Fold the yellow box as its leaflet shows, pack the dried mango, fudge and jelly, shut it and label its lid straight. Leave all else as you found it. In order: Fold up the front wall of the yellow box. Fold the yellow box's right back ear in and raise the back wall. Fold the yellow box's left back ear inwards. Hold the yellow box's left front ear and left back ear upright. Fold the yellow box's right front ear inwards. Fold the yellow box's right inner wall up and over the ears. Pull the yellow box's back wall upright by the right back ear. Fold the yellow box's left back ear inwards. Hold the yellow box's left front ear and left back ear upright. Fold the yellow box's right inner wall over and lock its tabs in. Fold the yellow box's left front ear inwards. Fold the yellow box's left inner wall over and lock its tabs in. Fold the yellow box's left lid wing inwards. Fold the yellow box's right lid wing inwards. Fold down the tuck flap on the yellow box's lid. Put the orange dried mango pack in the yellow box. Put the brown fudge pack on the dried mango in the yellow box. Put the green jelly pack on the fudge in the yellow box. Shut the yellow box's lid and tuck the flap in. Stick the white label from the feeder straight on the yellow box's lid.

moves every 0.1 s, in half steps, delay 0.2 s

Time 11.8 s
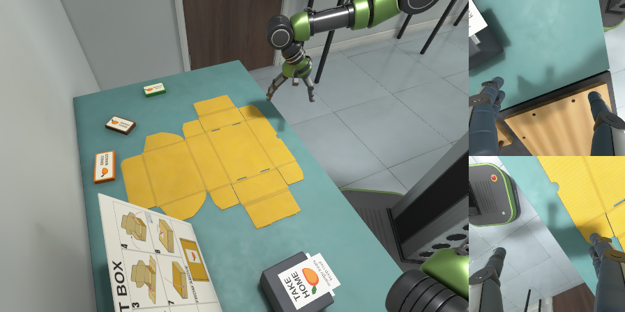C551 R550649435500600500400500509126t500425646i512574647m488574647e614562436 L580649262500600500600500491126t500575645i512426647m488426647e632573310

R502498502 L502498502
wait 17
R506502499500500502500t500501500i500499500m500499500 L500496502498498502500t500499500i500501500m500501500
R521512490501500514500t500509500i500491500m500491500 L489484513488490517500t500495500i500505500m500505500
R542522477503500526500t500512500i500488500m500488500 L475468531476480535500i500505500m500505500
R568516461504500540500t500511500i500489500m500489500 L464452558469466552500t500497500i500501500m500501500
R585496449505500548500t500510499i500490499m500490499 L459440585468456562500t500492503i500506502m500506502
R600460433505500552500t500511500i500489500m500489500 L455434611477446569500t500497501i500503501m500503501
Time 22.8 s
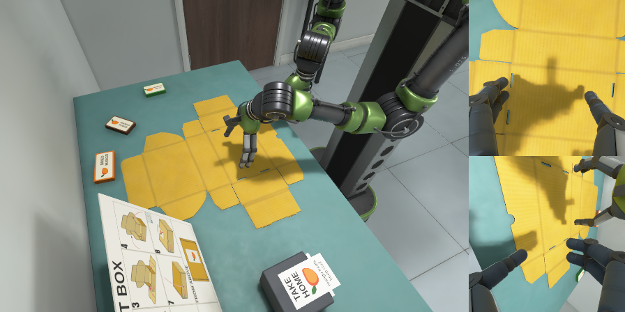C551 R534655420436572472434431471055t500463634i512536635m488536635e590621508 L503664386470594484460503592120t500569646i512433647m488433647e613623385

R502540505 L498548499493500497500
L498534499491500496500
L499534497
Lt500498501
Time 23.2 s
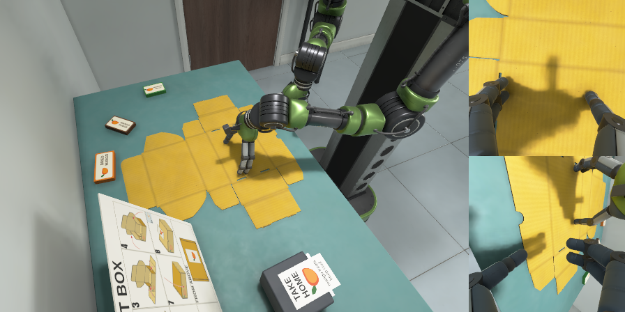C551 R534662421436572472434431471055t500463634i512536635m488536635e591620510 L503669386469594483461504592121t500570645i512433647m488432647e612623385

hold
L501534498
Lt500498501
hold
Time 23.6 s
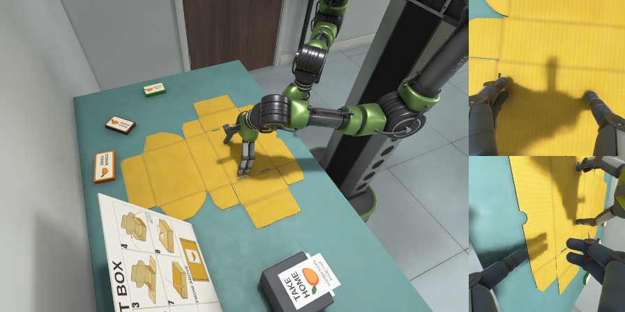C551 R535663421436572472434430471055t500463634i512536635m488536635e591620510 L503669386469593483461503592121t500570645i512433647m488431646e612623385

hold
Lt500498501
R494502499
R492502499 Lm500502501
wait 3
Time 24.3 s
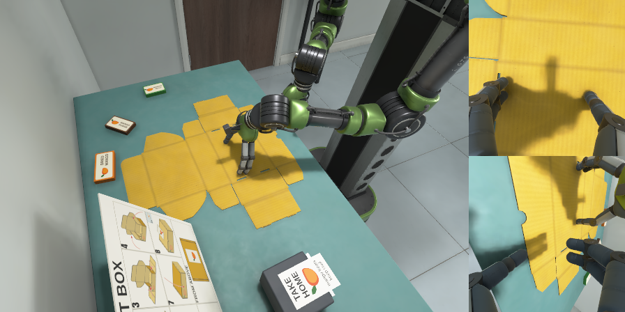C551 R534663421436572472434430471055t500463634i512536635m488536635e591620510 L503669386468593483461503592121t500569645i512433647m488431646e612623385

R494518499 Lt500498502m500503501
R492532499
R488532497
R483520495
R472508490 Lm500503501
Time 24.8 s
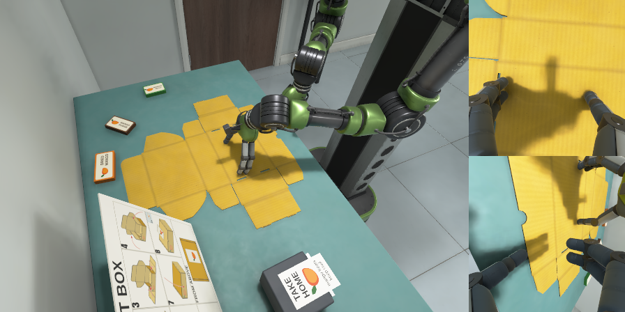C551 R534666421436572472434430471055t500463634i512536635m488536635e591620510 L503669386468593484461503592121t500569646i512433647m488431646e612623385

R464506487
R468506488t500498501
R475504492t500498502 Lm500504502
R479496493 Lt500497501
